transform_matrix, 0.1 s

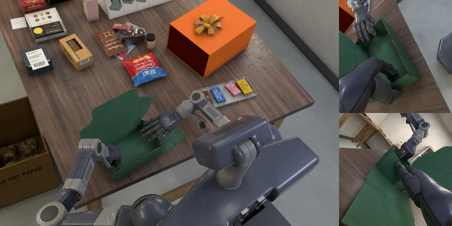R 496 -151 -3, 17 47 -87, -6 88 47, 26, tips 56 103 75, 34 136 104, 5 153 102, -18 145 97, -40 123 86. L 465 119 35, 3 19 -98, -7 98 19, 14, tips 16 -31 124, 23 -60 125, 6 -60 125, -9 -41 58, -22 -39 56. Base. Camera -178 476 1496, 41 -41 -82, -60 -80 10
right matrix: -0.984 -0.064 0.165 0.496 0.021 0.882 0.471 -0.151 -0.176 0.467 -0.867 -0.003; gripper: 0.026; thumb: 0.056 0.103 0.075; index: 0.034 0.136 0.104; middle: 0.005 0.153 0.102; ring: -0.018 0.145 0.097; little: -0.040 0.123 0.086
left matrix: -0.997 -0.067 0.028 0.465 -0.060 0.980 0.192 0.119 -0.040 0.190 -0.981 0.035; gripper: 0.014; thumb: 0.016 -0.031 0.124; index: 0.023 -0.060 0.125; middle: 0.006 -0.060 0.125; ring: -0.009 -0.041 0.058; little: -0.022 -0.039 0.056
base: 0.000 0.000 0.000

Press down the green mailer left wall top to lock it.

right matrix: -0.984 -0.068 0.164 0.495 0.015 0.890 0.456 -0.150 -0.176 0.452 -0.875 -0.009; thumb: 0.055 0.104 0.074; index: 0.033 0.137 0.104; little: -0.039 0.123 0.085
left matrix: -0.997 -0.067 0.026 0.465 -0.061 0.979 0.193 0.120 -0.038 0.191 -0.981 0.034; gripper: 0.000; thumb: 0.017 -0.048 0.119; index: 0.022 -0.053 0.123; middle: 0.005 -0.052 0.121; ring: -0.010 -0.042 0.059; little: -0.021 -0.040 0.054
